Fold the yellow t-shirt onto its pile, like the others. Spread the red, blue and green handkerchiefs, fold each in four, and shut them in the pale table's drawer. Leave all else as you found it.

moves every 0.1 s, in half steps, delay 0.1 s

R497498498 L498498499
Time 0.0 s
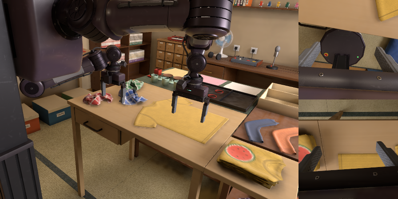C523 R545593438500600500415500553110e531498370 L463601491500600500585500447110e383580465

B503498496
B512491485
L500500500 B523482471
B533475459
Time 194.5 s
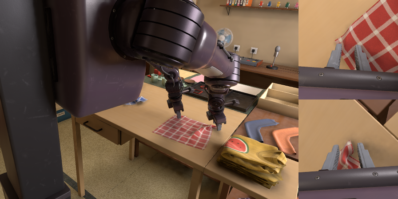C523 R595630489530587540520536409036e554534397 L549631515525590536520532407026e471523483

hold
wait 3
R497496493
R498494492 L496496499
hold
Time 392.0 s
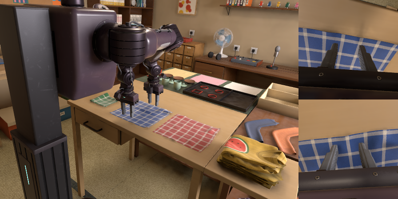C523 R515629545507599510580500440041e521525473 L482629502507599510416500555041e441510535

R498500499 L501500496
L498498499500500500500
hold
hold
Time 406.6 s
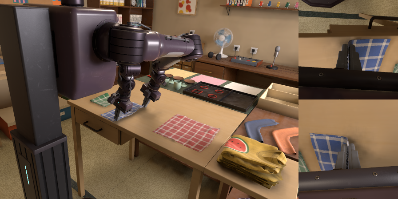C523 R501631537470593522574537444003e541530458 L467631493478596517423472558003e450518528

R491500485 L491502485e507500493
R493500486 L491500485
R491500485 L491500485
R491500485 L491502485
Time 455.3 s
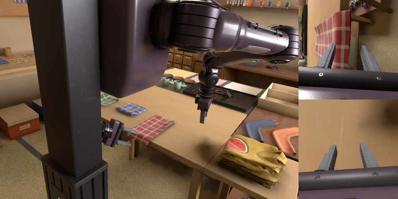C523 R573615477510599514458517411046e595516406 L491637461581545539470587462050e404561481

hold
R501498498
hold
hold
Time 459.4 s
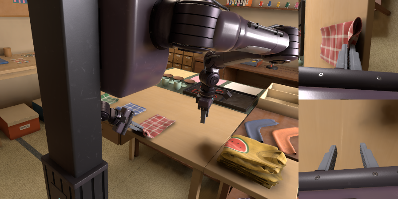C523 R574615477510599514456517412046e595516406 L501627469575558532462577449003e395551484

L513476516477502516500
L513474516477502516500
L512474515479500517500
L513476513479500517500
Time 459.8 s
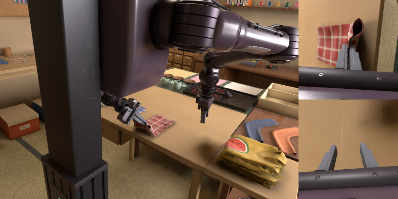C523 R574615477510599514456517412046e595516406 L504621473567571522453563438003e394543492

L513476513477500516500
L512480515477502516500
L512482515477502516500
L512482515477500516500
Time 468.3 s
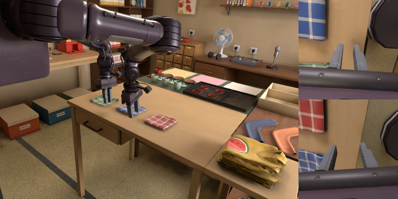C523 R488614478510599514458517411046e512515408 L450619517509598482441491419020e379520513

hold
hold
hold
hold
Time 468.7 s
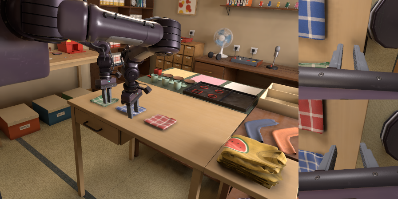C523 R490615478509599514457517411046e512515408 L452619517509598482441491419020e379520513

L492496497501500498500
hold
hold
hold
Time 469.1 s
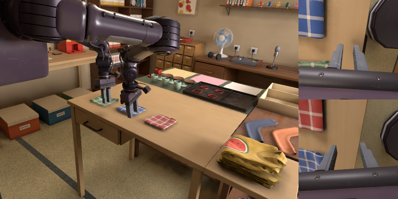C523 R489615478510599514457517411046e512515408 L451619517509598483441491419020e378520513

hold
R502496497504502498500 L490500493508500495500
R505494496507502497500 L480500487514500490500
R505492496508502495500 L475500484516500487500
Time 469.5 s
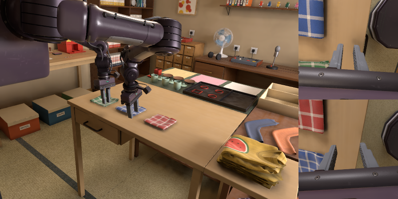C523 R490614478511598516457519412046e513515406 L449619515513598488441497419020e372520515

R507492497508504495500 L477500485519500486500
R509494497509504494500 L477504485519500486500
R512494496510504495500 L475506484520502484503
R513492494510504495500 L473506483523502484500
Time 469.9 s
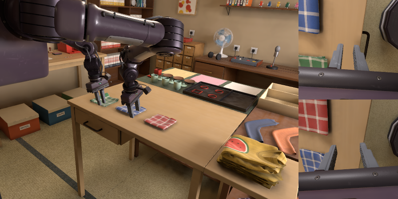C523 R492613478515596523455527415046e515515402 L444620512524597502442516420020e360521516

R512492493512504493500 L472504481525500483507
R510492495512504493500 L472506481525500480500
R512492496512504493500 L473508483526502479507
R515492495512504493500 L473508483528502480500e457508493
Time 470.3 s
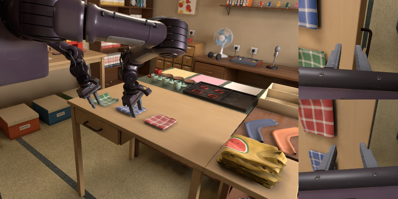C523 R495611477521593530454537419046e516515397 L438622509537591520445539426030e347523516

R513492494512504493500 L475506484528500480503
R513490494513504494500 L477508485526500479500
R513490494513506494500 L477510485526500479503
R513492494512506493500 L477510485525500480500
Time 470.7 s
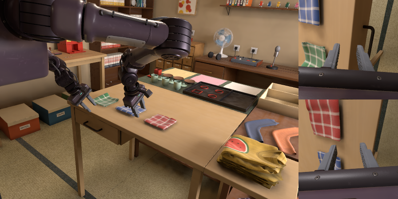C523 R498610476526589538453546425046e518515392 L432624505550578538453561436036e340526514

R513492494512504493500 L479510489525500480504e507534490
R513492494512504493500 L480512490525500480500e513552484
R513492494510504495500 L480512490526500481500e520562480
R512490496510504495500 L482512491525500480500e520566473
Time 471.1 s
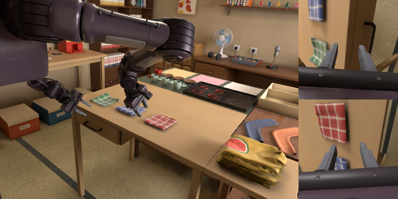C523 R502608475532584544453554430046e519515387 L428627503559563551462577449040e342535511

R510490495510504495500 L484512492525500480500e513568465
R509492494509504494500 L487512491524500482500e506566461
R509494494509504494500 L488512492521500483500e500560460
R507494497508502495500 L490510493519500486500e493552460
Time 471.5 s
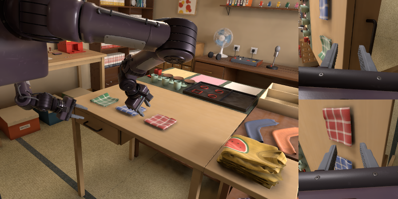C523 R504606474537579549454561436046e519515383 L424630501566545560472589463040e343549503

R507494497507502497500 L490510493515500488500e491544463
R506494499506502499500 L492506495510500492500e494526477
R501496498
R498498499501500498500 L500498500
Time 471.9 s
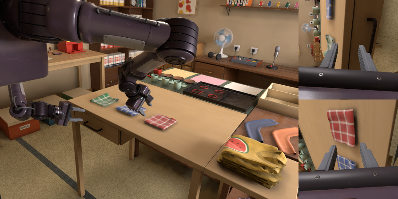C523 R505606474538577551454564439046e519514381 L423631501569537563477593470040e341555498

hold
hold
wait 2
R499502497 L498502499
R498514499e499512504 L498514499e500516500
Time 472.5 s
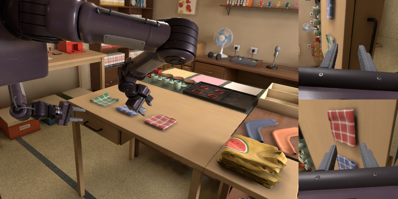C523 R505606474539576552454565439046e519515381 L423631501569537563477593470040e341555497

R498532499e499530504 L499532497e500534500
R498544499e499544504 L498544499e503544499
R500550500e499546504 L500550500e504546498
R498546499e499544504 L498546499e502544497
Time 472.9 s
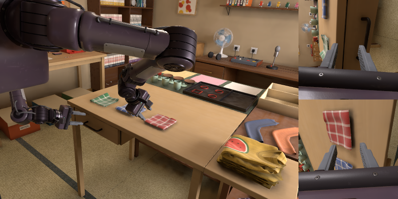C523 R505614474539576552454564439046e519523382 L423640501569537563477593470040e342564497

R498538499e499540502 L498538499e500540500
R498532499e500538500 L498532499e501536503
R499522497e501534498 L498522499e498530506
hold
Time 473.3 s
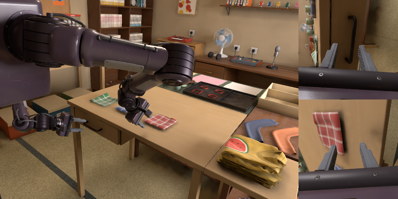C523 R505623474539576552454564439046e519531381 L423648500569537563477593470040e341572497

L498500499
hold
hold
hold
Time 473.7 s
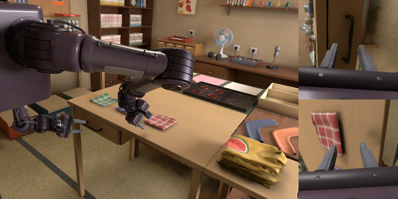C523 R505623474539576552454565439046e519531381 L423649501569537563477593470040e341572498

L504504505
L508508513500500500494e497504498
L511508517e493504496
L511510517500500500488e496504495
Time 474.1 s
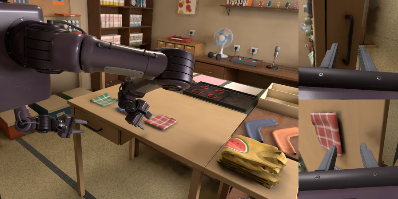C523 R505623474539576552454564439046e519532381 L425650503569537563477593470038e340573497

L514510519e495506492
L514512519e494506491
L514512519e499504494
L514510519e507504500
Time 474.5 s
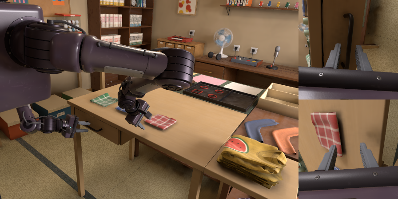C523 R505623474539576552454565439046e519531381 L428653508569537563477593470028e340574495

L512508515
L508506513500500500497
L505504508
hold
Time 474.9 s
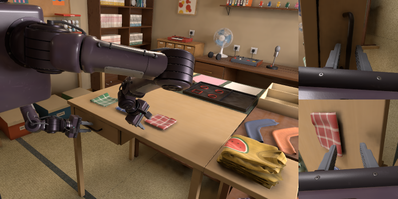C523 R505623474539576552454564439046e519532381 L430655510569537563478593470027e341575496

L498498499
L498498499500500500475
hold
L498498499
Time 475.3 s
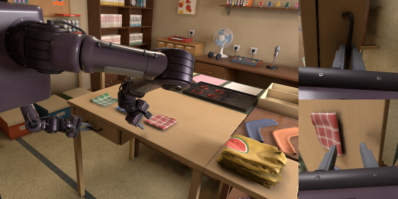C523 R505623474539576552454564439046e519532381 L430655510569537563477593470010e341575496

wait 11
L495498497
L493498493
L490496489
L487496487
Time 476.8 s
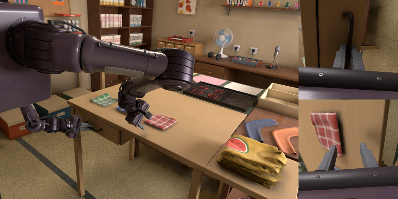C523 R505623474539577551454564439046e519532381 L430655510569537563478593470010e341575495

L487496487
R498498499 L487496487
L487496487
L489496488
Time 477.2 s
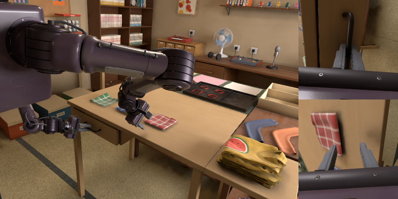C523 R505623474539576552454564439046e519532381 L428655508569537563478593470010e340575495

hold
hold
hold
L493496496
L490496489
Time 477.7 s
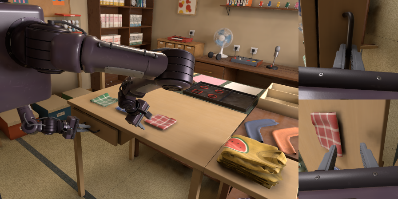C523 R505623474539576552454564439046e519532381 L428655507569537563478593470010e339575495

L485496483
L483496479
L481496478
L479496477
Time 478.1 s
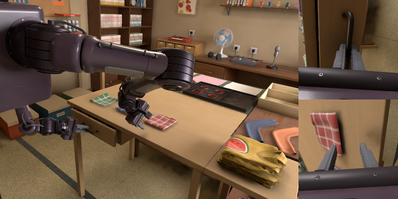C523 R505623474539576552454564439046e519532381 L425655504569537563478593470010e338576493

L480496475
L479496474
L478496471
L476496470
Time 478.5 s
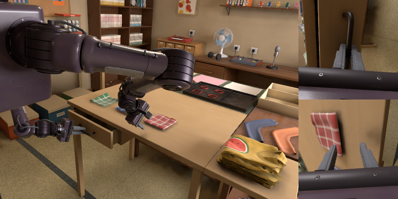C523 R505623474539576552454564439046e519532381 L422655499569537563477593470010e337577491

L476496470503500499500
L475496469
L475496469
L475496469
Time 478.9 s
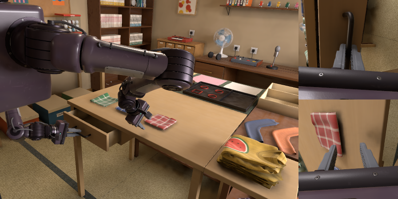C523 R505623474539576552454564439046e519532381 L418655494569536563478593470010e335579488

L476496470
L476496470
L476496470
L476496470
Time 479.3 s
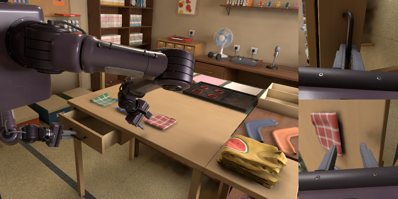C523 R505623474539576552454564439046e519532381 L413655488569536563478593471010e333581486

L478496471
L478496471
L479496474
L480496475
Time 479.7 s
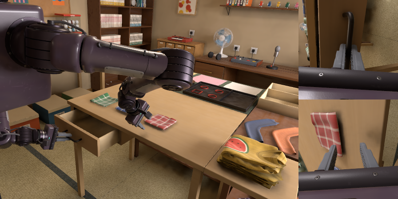C523 R505623474539576552454564439046e519532381 L409655483569536563478593471010e330582482

L484496477
L483496479
L486496481
hold
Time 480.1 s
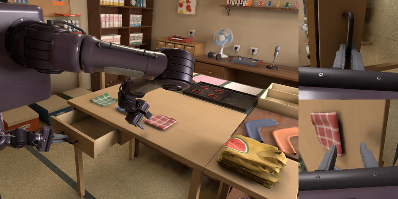C523 R505623474539576552454564439046e519532381 L406655479569536563478593471010e326583478

L494496494
hold
hold
L494496494e488498492
L492496490499500502500e484496492
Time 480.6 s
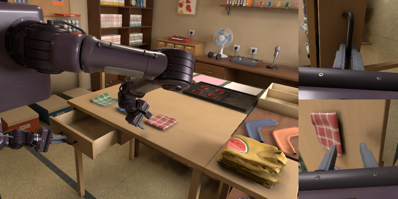C523 R505623474539576552454564439046e519532381 L406655478569536563478593471010e325583477

L490496486498500503500e487496494
L490496486e489496495
L490496486499500502500
L488496485498500503500
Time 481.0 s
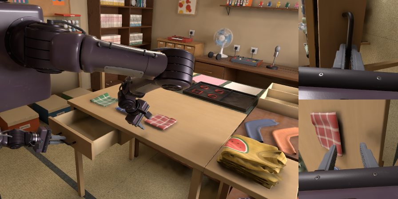C523 R505623474539576552454564439046e519532381 L405655477568538562477592469010e323582476

L488496485498500503500
L488496485e487498494
L488496485499500502500e485498493
L488496485498500503500e487496494
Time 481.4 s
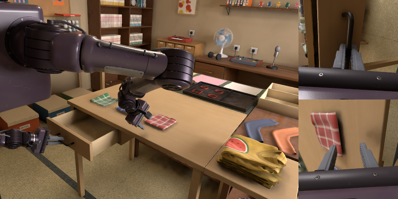C523 R505623474539576551454564439046e519532381 L403655474568540562476591467010e321582475

L490496486498500503500e489494495
L490496486498500503500e491496496
L490496486e491496496
L488496485499500502500e489496495
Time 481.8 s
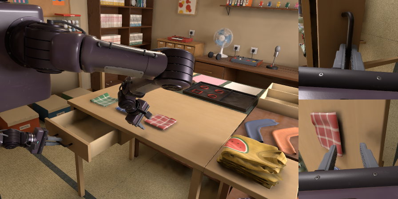C523 R505623474539576551454564439046e519532381 L402655472567543561474590465010e319581474

L488496485498500503500e489496495
L488496485498500503500e491496496
L488496485498500503500e491496496
L490496486e490496493
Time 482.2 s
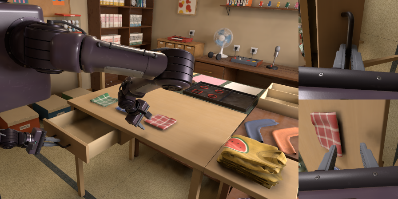C523 R505623474539576552454564439046e519532381 L400655470566545560473589464010e317580473

L490496486499500502500e490496493
L488496485498500503500e491496496
L489496483498500503500e491496496
L490496486498500503500e490496493
